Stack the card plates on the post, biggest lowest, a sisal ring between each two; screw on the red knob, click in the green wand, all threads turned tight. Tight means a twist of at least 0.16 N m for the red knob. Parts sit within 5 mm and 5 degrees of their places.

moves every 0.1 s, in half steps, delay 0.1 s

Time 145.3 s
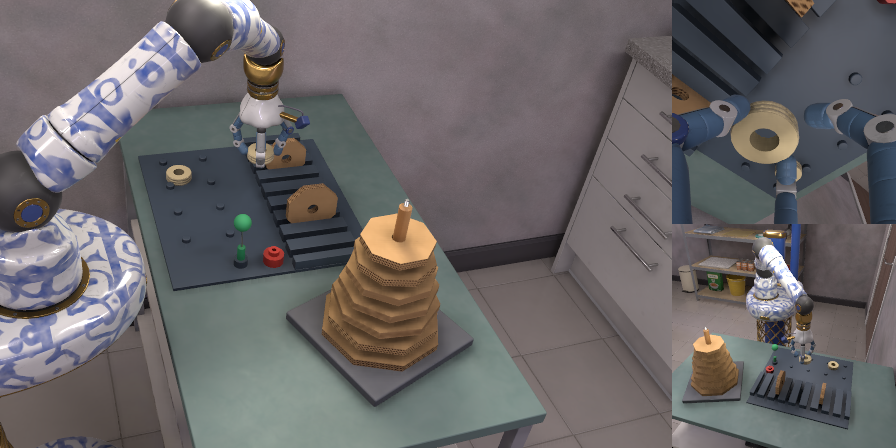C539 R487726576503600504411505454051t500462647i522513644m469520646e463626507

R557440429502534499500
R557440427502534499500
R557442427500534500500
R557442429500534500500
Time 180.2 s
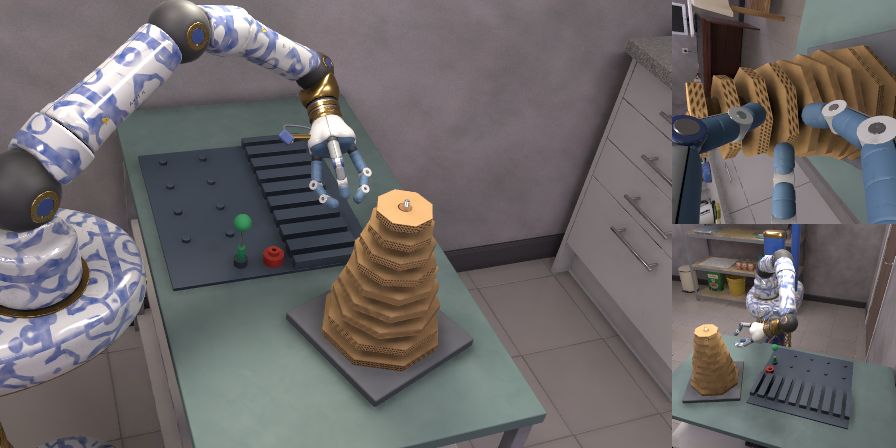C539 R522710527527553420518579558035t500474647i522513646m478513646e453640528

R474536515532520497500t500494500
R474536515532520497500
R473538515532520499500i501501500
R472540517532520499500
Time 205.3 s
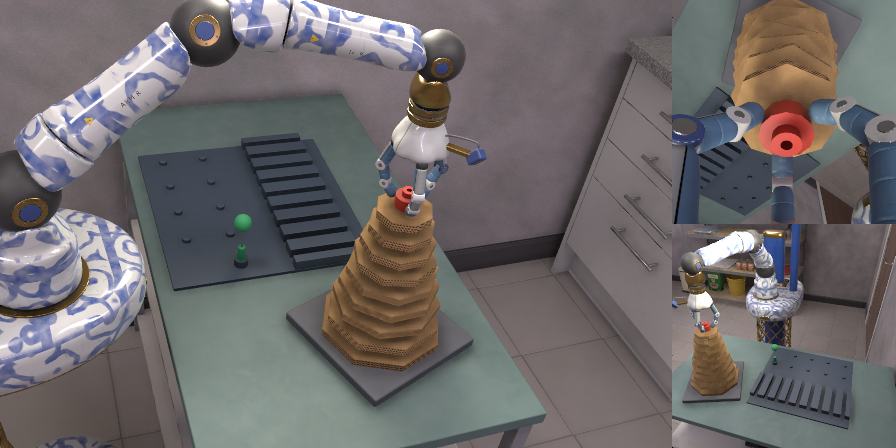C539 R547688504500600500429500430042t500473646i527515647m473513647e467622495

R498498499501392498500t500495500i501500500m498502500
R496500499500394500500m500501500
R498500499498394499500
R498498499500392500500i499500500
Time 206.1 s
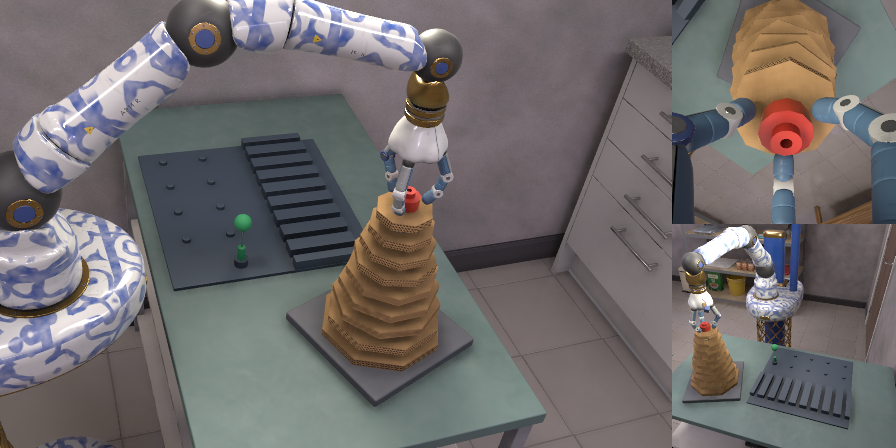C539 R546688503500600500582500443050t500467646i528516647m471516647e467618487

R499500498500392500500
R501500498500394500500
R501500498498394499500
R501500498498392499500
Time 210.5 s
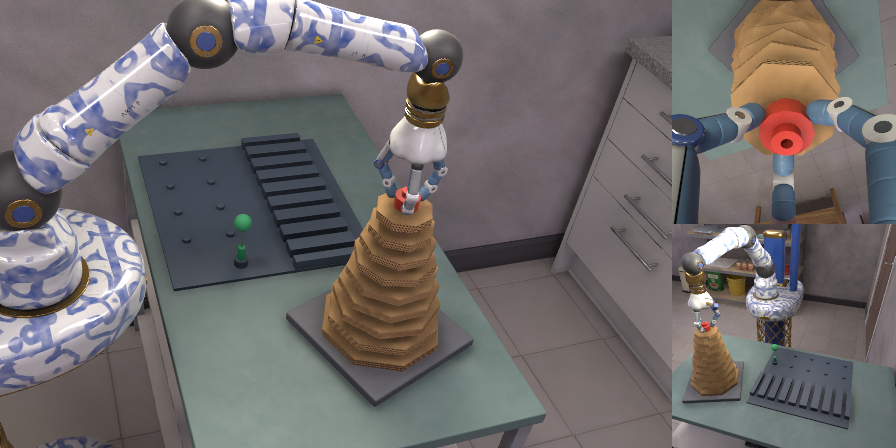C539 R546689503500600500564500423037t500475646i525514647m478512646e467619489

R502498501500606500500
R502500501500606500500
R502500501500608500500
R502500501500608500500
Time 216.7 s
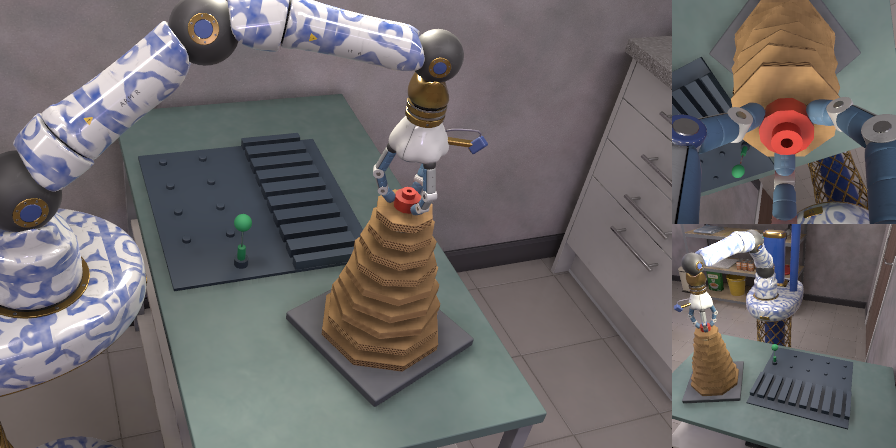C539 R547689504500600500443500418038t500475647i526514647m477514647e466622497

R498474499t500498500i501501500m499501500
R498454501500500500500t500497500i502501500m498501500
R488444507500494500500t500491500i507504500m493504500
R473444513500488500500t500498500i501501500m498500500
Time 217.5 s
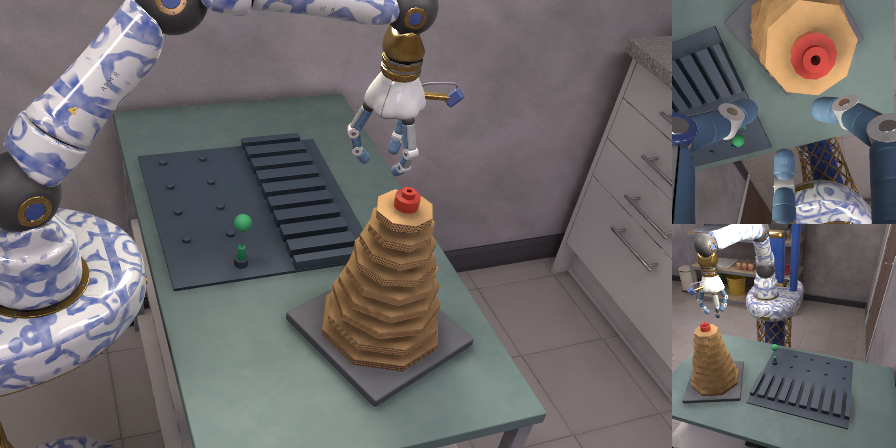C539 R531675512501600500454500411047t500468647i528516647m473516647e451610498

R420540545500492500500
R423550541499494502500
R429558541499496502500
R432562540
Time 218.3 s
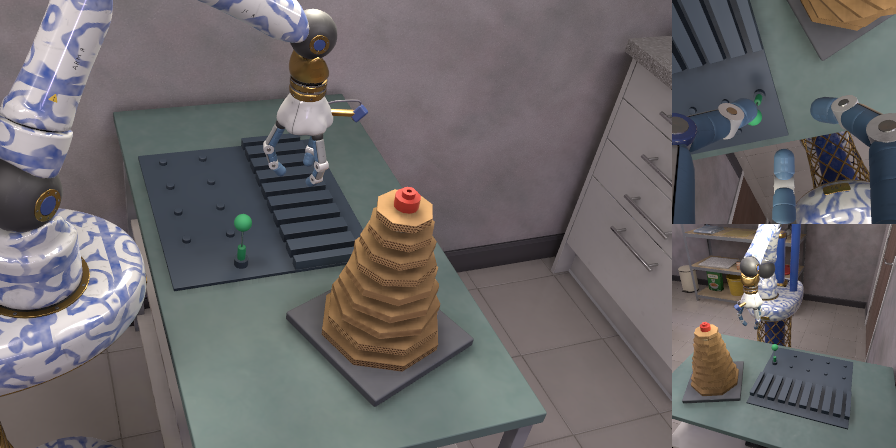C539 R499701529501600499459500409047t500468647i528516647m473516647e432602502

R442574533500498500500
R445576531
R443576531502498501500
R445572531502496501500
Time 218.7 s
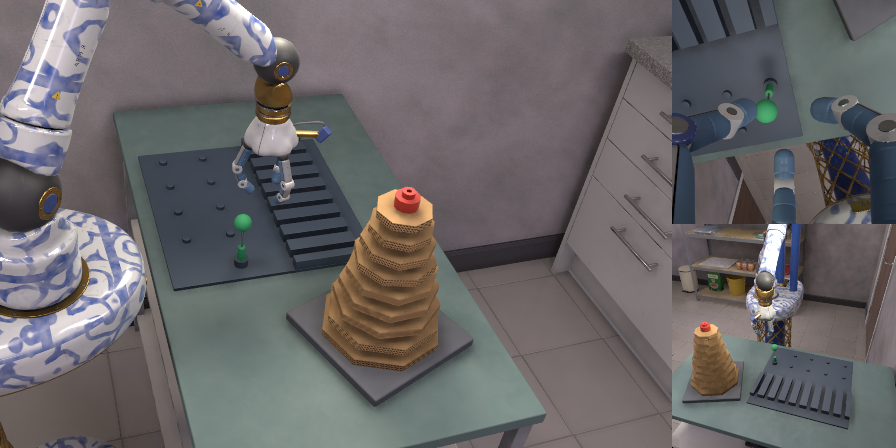C539 R486718536501600499461499408047t500468647i528516647m473516647e430605508

R455560526
R467544519500498500500
R483522509
hold
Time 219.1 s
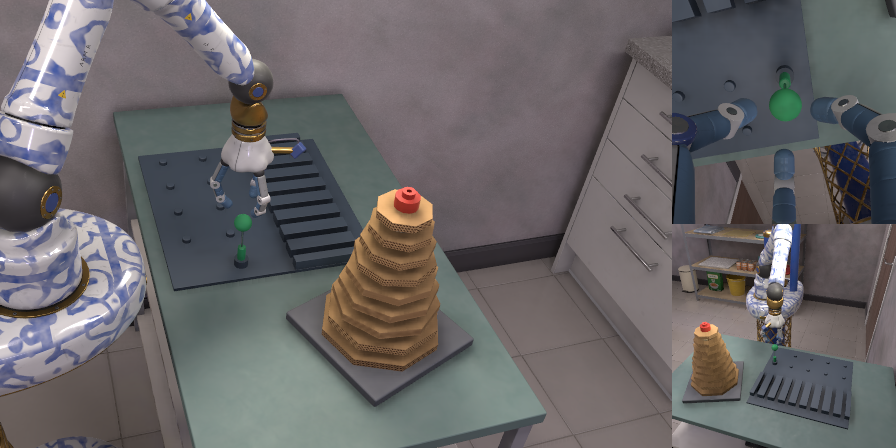C539 R479728540501600499462499407047t500468647i528516647m473516647e429608513

hold
hold
R498522499
R497544497
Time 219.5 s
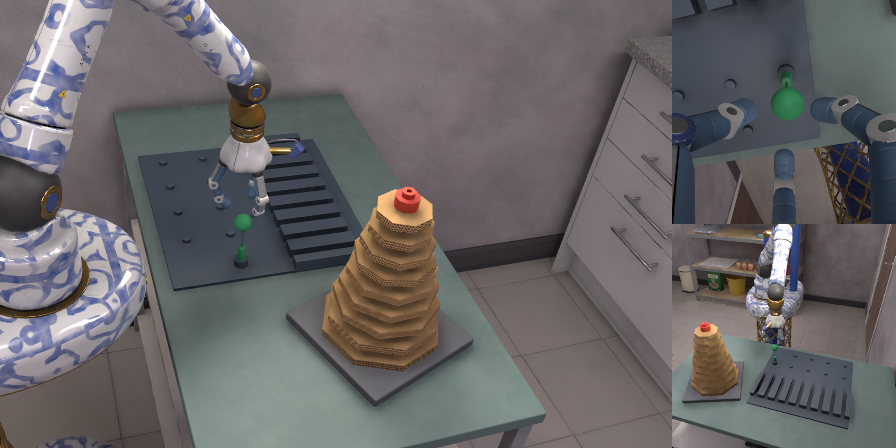C539 R478730540501600499463500407047t500468647i528516647m473516647e430608514

R499562498
R501570498t500503500i497499500m503498500
R501574498t500505500i495498500m505497500
R500572500t500505500i495497500m505497500
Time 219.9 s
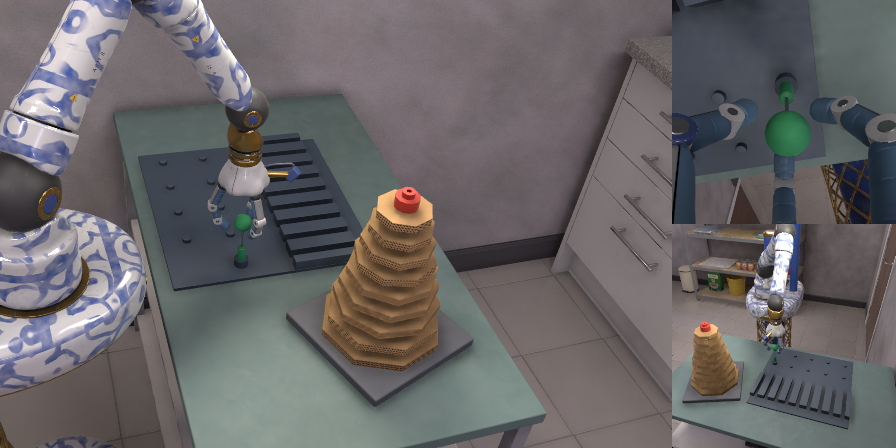C539 R478745539500600499463499407042t500471647i526515647m475515647e436616520

R500560500t500505500i495497500m505497500
R500546500t500505500i495497500m505497500
R500526500t500505500i495497500m505497500
Rt500505500i495497500m505497500
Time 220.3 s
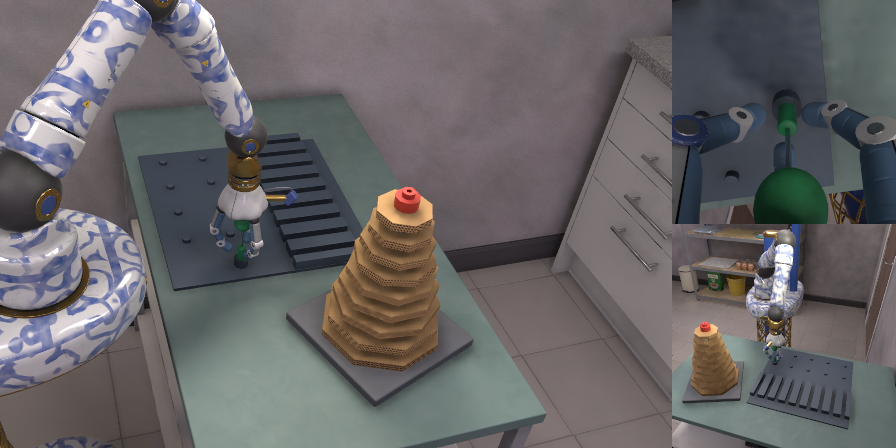C539 R478756539501600499463499407029t500477647i520511647m481511647e441623523

Rt500505500i495497499m506497499
Rt500505500i495497499m506497499
Rt500505500i495497500m505497500
Rt500505500i496498500m504497500
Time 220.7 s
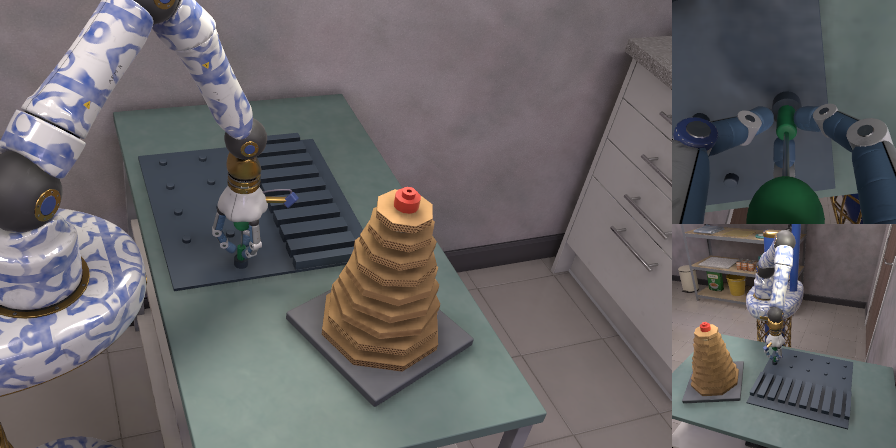C539 R478756539501600499463500407015t500484647i514508647m488507647e441623523

Rt500505500i496498500m504497500
Rt500501499i498499499m502499499
R500496500t500508495i488493493m511493493
R501474498500498500500t500515491i479488486m521488485
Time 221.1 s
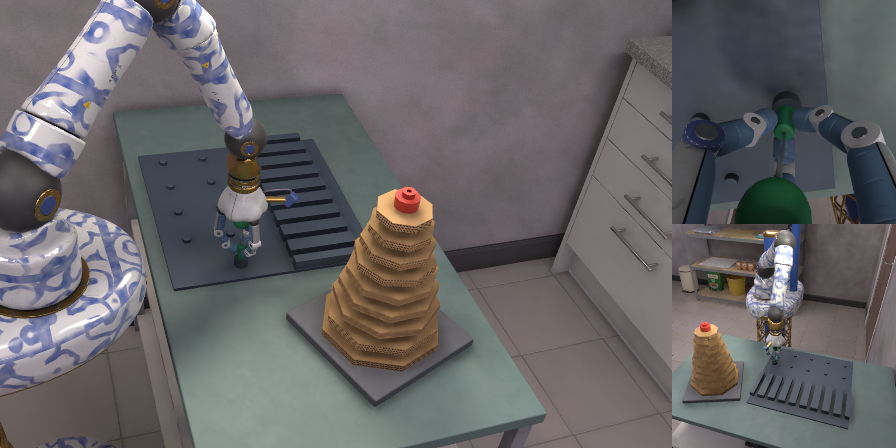C539 R478755539501600499463500407012t500486646i513507647m489507647e441622523

R503450497500492500500t500521488i474485481m526485480
R514428489500480500500t500520489
R529414481499470502500m525486482
R542410473499466502500
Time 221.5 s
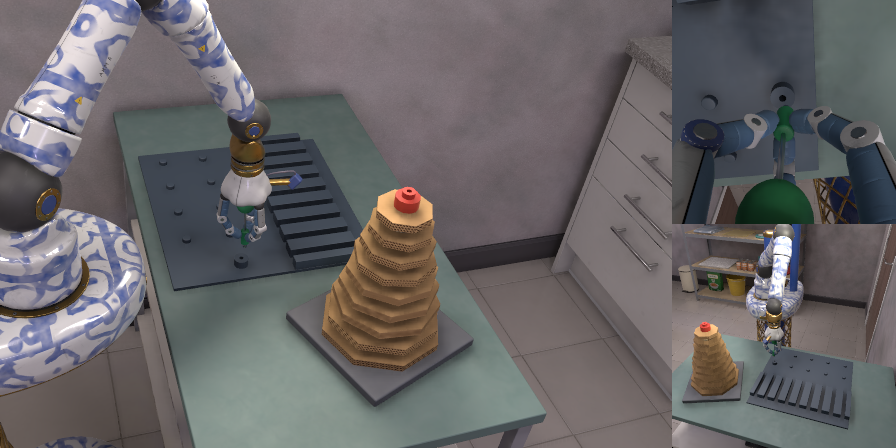C539 R481741537500600500476500403009t500487646i512506646m490506646e437613516

R549412469500464500500
R555414464498464499500
R555416462498466499500
R557418463500466500500
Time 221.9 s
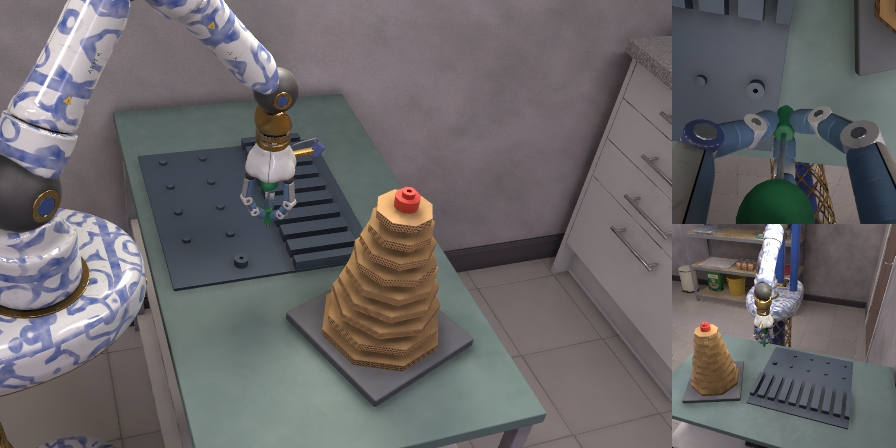C539 R493721530501600500503500400009t500487646i512506646m490506646e437605505

R558418461500466500500
R558418461498468501500
R558420461498468501500
R560420462500466500500
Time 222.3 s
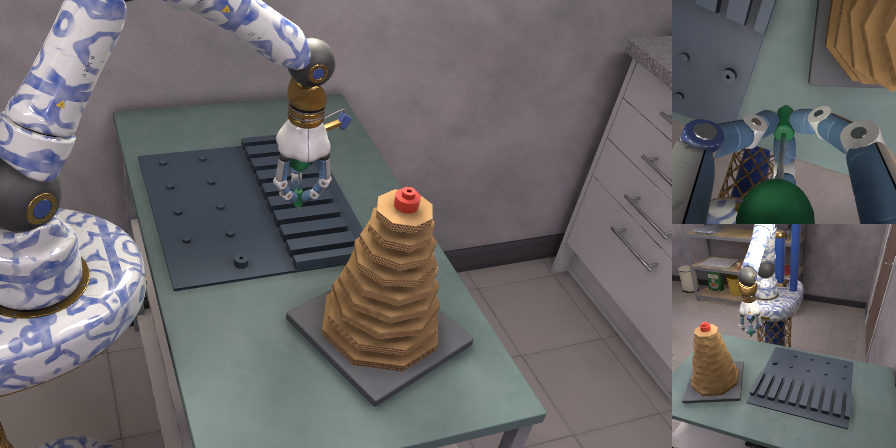C539 R506703522500600499528499404009t500487646i512506646m490506646e440602496

R560420460500466500500
R562422460500466500500
R565426459500466500500
R570432456500466500500
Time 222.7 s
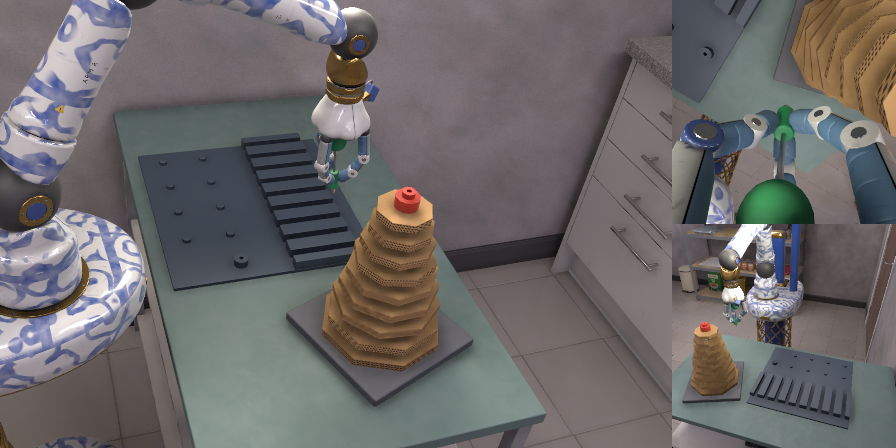C539 R522684512500600500555500417009t500487646i512506646m490506646e445603491

R576438456500464500500
R582448458500464500500
R582458458498466499500
R574474464498472499500
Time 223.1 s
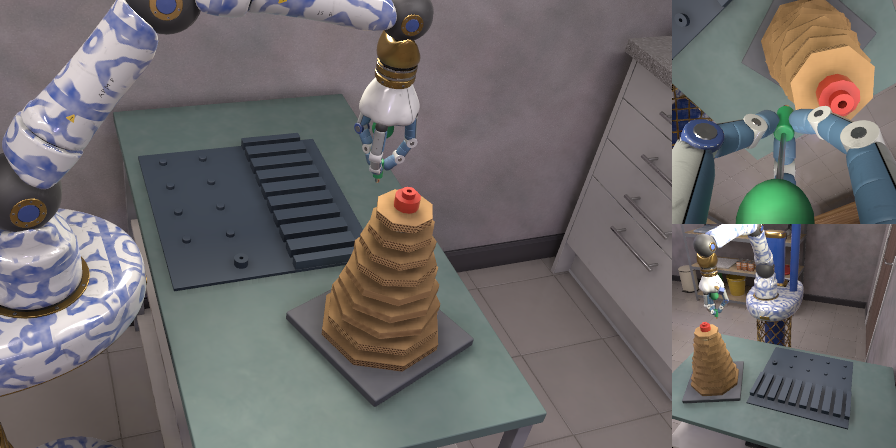C539 R538673504500600499573500432009t500487646i512506646m490506646e459611488

R558488474501478498500
R533496487
hold
R499500502500500500500
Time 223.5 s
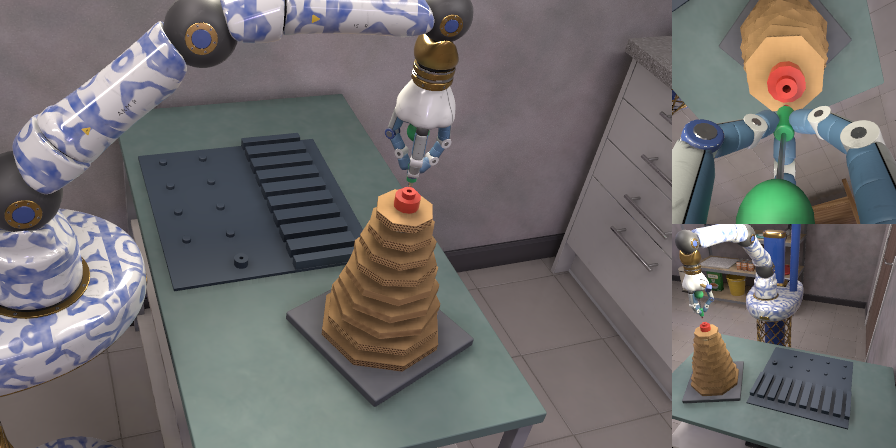C539 R546671501500600500580500440009t500487646i512506646m490506646e466617486

hold
hold
hold
R501504502499500502500
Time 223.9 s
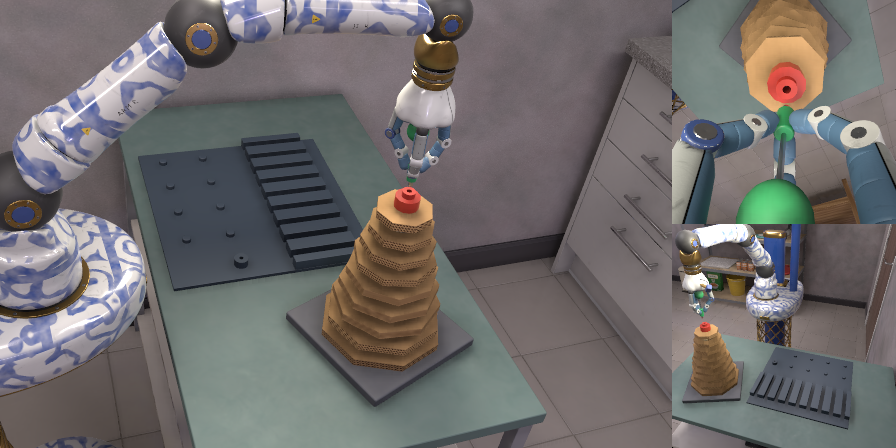C539 R546671501500600499580500440009t500487646i512506646m490506646e466617486

R503508505501500504500
R504508507501500504500
R504506507499500504500
R504508507499500504500
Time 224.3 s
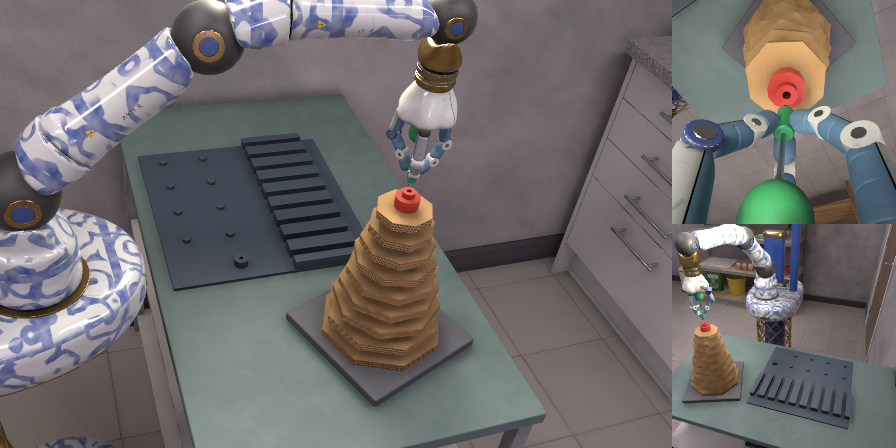C539 R546673502497600499580502440009t500487646i512506646m490506646e469621487

R505510506501500504500
R503510505501500504500
R501508502
R499510502
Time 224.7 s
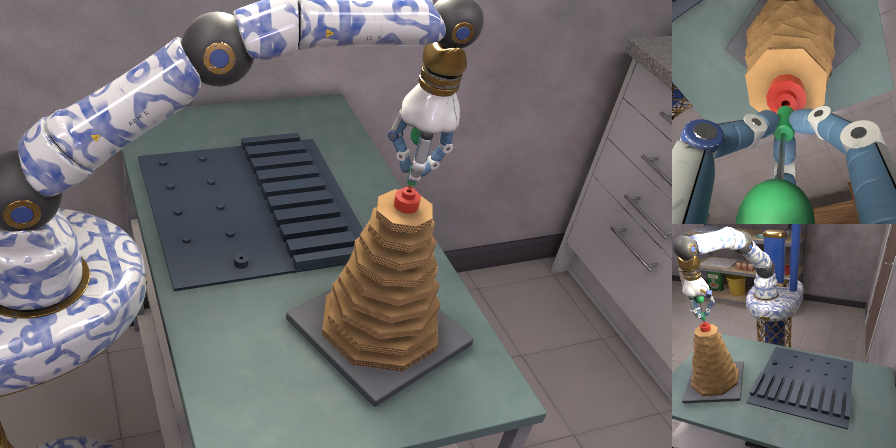C539 R547676503494600499580504440009t500487646i512506646m490506646e472624487

R500510500
R500510500
R500512500
R498510499
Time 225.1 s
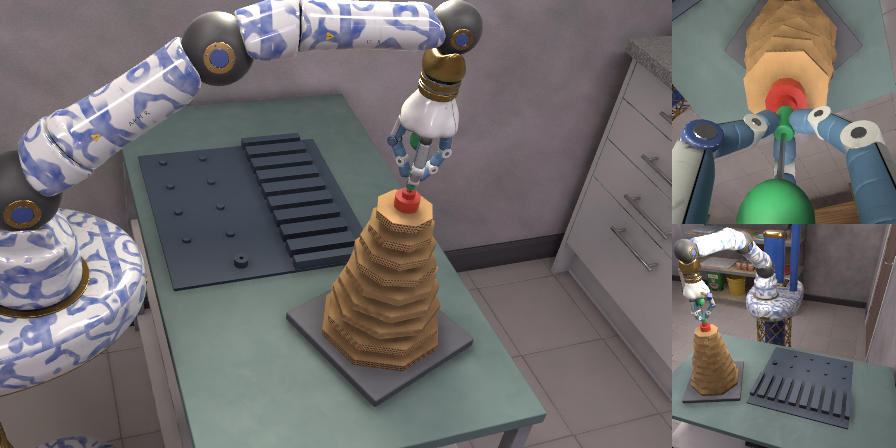C539 R547678503494600499580504440009t500487646i512506646m490506646e472624487

R498510499
R500510500
R500500500t500519489m524485482
hold
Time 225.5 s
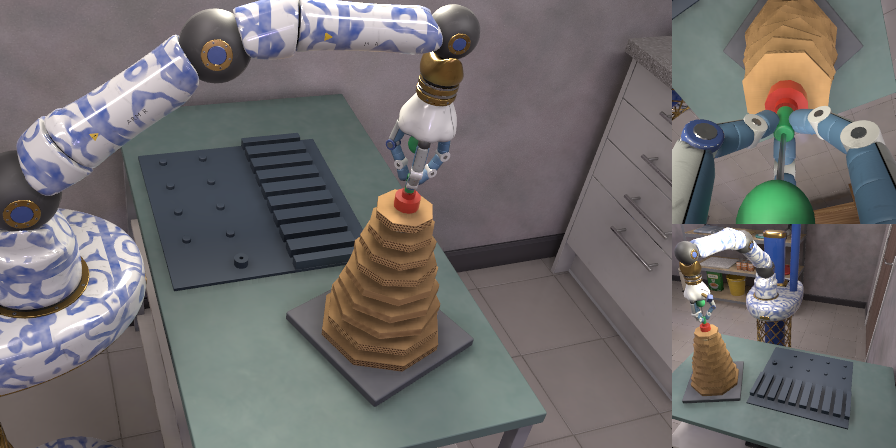C539 R547679503494600499580504440009t500487646i512506646m490506646e471623488

hold
R500500500
hold
hold
R500510500
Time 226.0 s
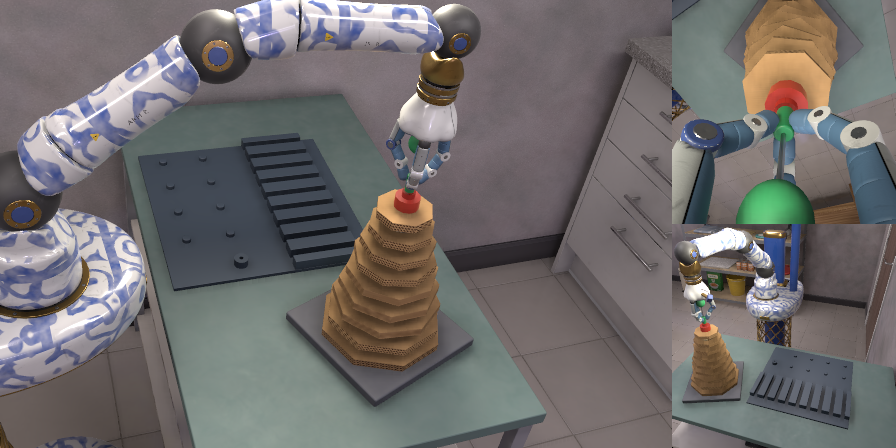C539 R547679503494600499580504440009t500487646i512506646m490506646e471623488

R500522500t500528481i465480468m534479469
R502528501t500534473i459477456m540476456
R502532501t500535473i459476456m541476455
R502532501t500534473
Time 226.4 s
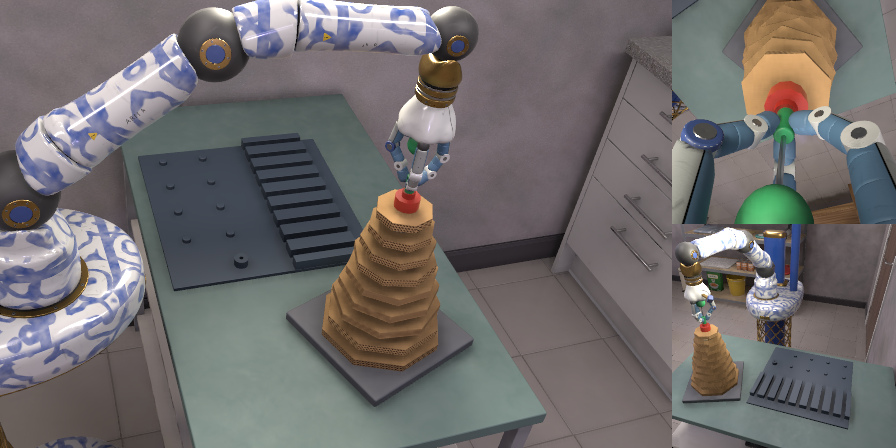C539 R547680503495600500580503440008t500489644i511507645m490507645e471623488

R502528501
R502520501
R502512501
R502506501
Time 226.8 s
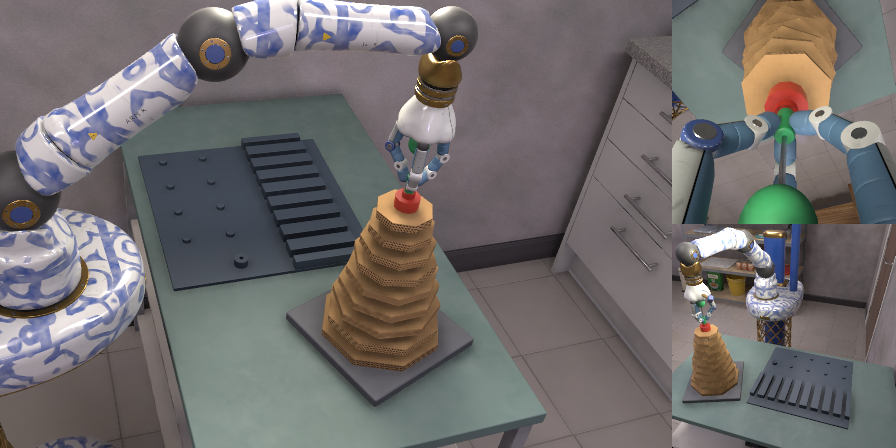C539 R547679503495600499580504440008t500488644i511507645m490507645e471623488

R502500501
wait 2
R500498500
R502494501
hold
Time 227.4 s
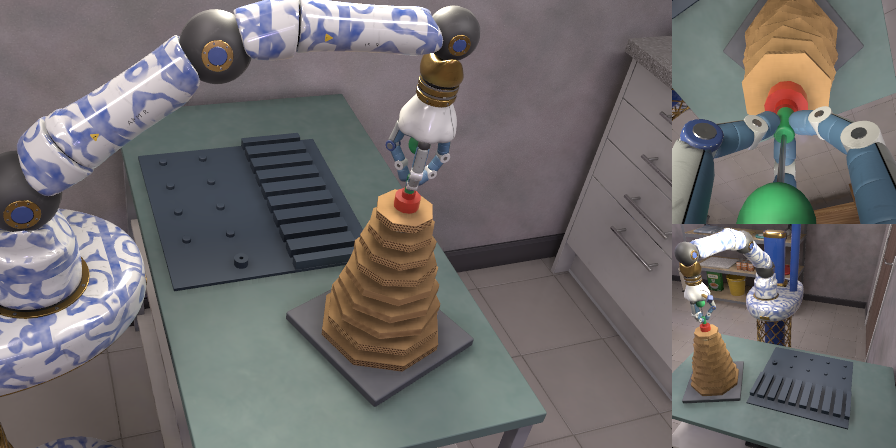C539 R547679503494600499580504440008t500488645i511507645m490506645e471624488

hold
R500496500500504500500t500527482i466480470m534480469
R500498500500508500500t500510495i487492492m514492492
R500498500500508500500t500499500i499500500m500500501
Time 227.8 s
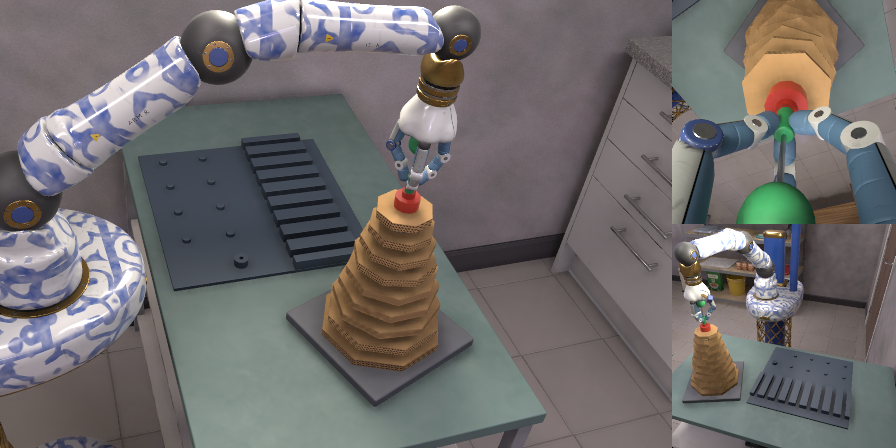C539 R547679503494600499578504438009t500488645i511507645m490507645e471624488

R500498500500508500500t500499500i500501500m499500500
R500492500t500499499i500501499m499500499
R500484500t500499499i501501499m499500499
R500478500t500495499i505503499m494503499
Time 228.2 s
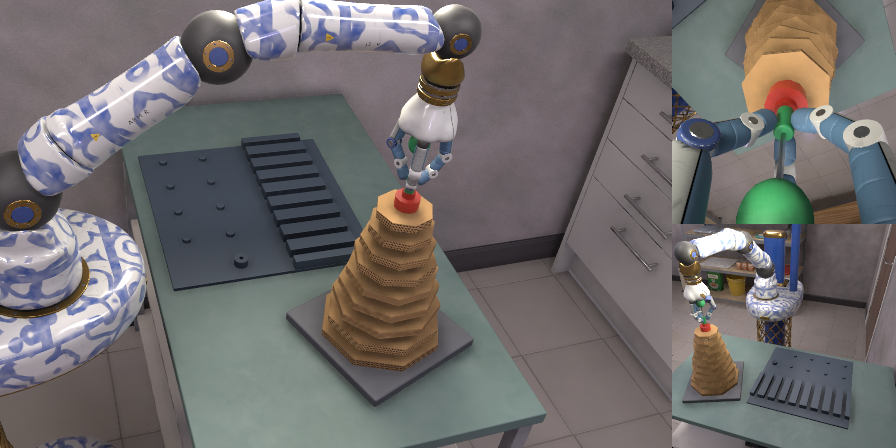C539 R547678503494600499576504435014t500485645i513508646m488508646e472624488

R499480502t500496500i503502500
R496482505t500491501i507504501m491505500
R489484509t500487502i511506501m489506501
R469488526t500483501i515508501m486508501
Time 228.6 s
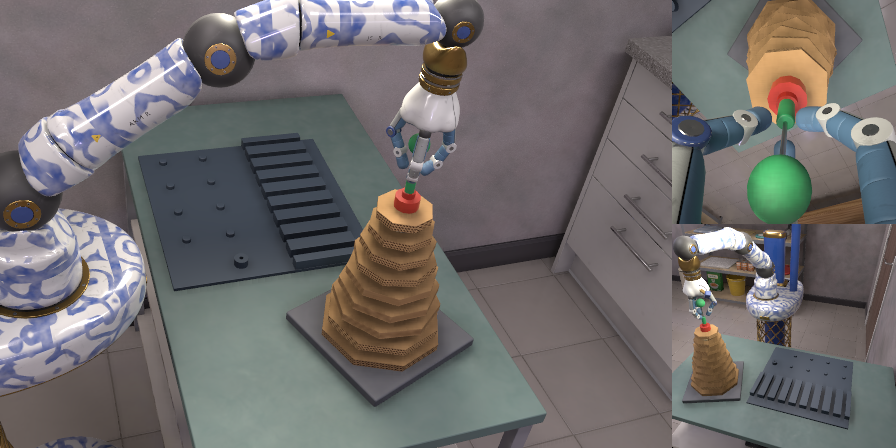C539 R546673504494600499575504435033t500475646i521512646m479513646e471623488

R449496545t500484501i515508501m486508501
R433498557
R424498558m494503500
R415498545
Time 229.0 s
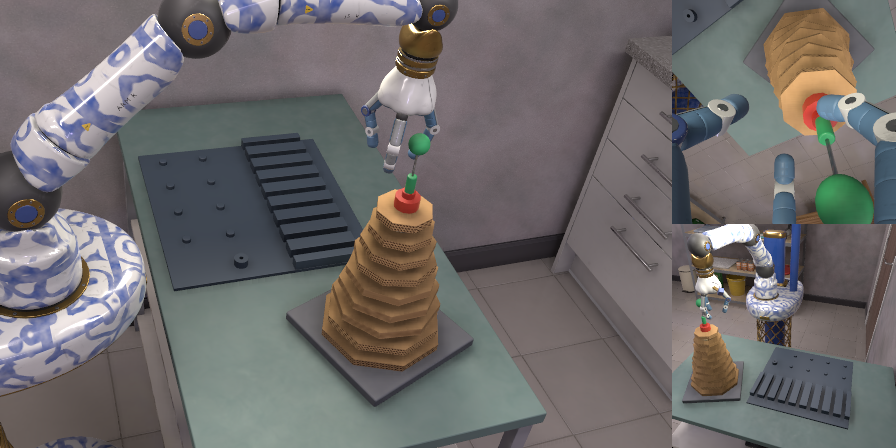C539 R534673514494600499576504435063t500459647i534519647m466520647e458612492

R406498528
R401498510
R404498498
R421500493
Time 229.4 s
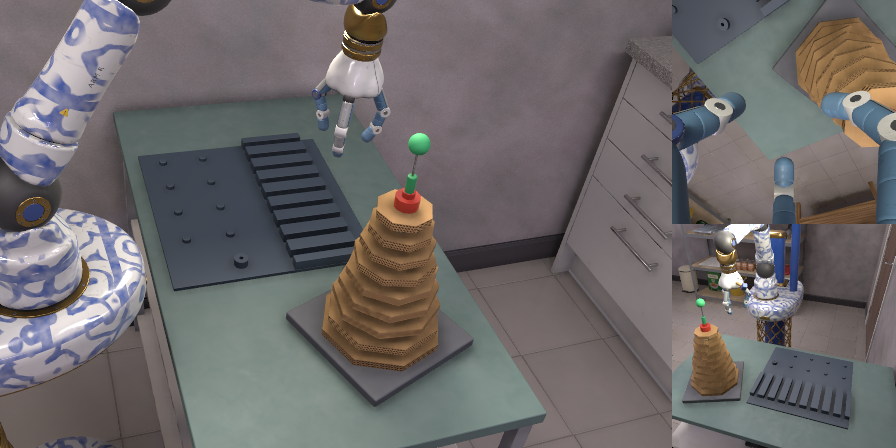C539 R513673518495600500576504435066t500459647i535520647m464521647e439599488

R442500493
R470500495
hold
R500500500
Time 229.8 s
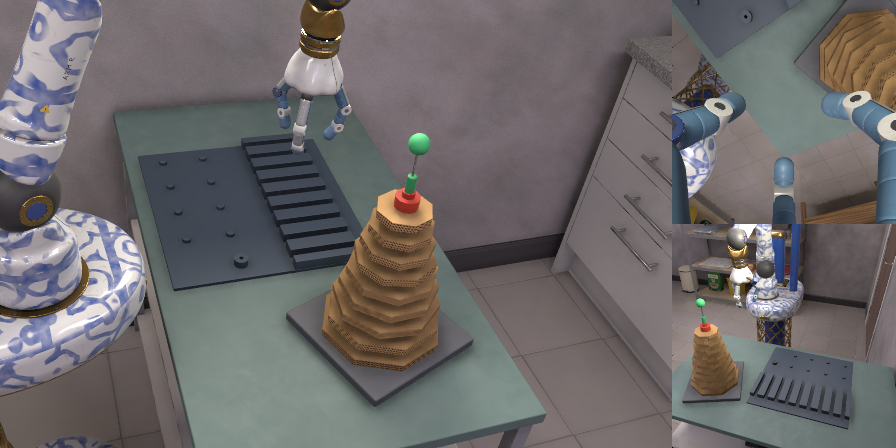C539 R503673517494600500576504435066t500459647i535520647m464521647e433596485

hold
hold
hold
hold
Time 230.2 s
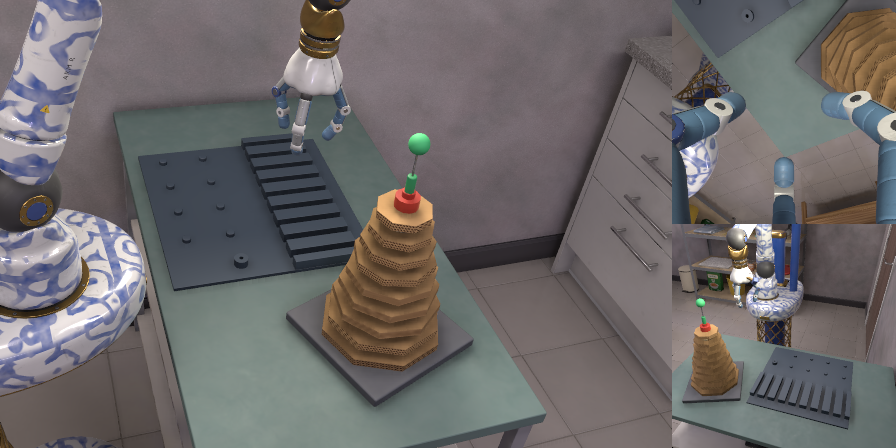C539 R503673517494600499576504435066t500459647i535520647m464521647e433596485

hold
hold
hold
hold
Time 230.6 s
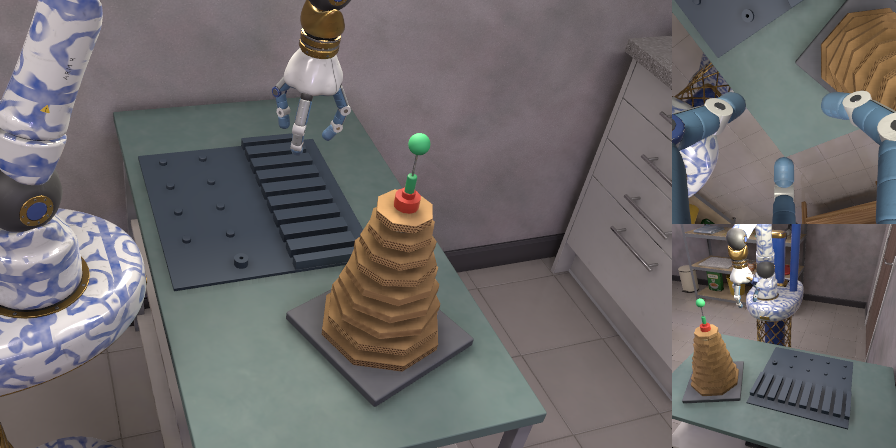C539 R503673517494600499576504435066t500459647i535520647m464521647e433596485

hold
